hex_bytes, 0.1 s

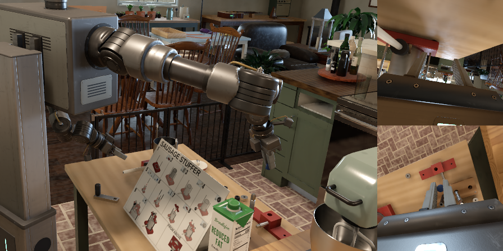R 307 574 1199, 33 93 17, 39 3 -92, 14. L -242 767 1605, 68 61 41, -52 1 86, 56. Base. Camera 852, 2 36 93, 100 -7 0

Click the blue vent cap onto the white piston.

86675E8FD84E812761FEC8008008008008008007EC800800800
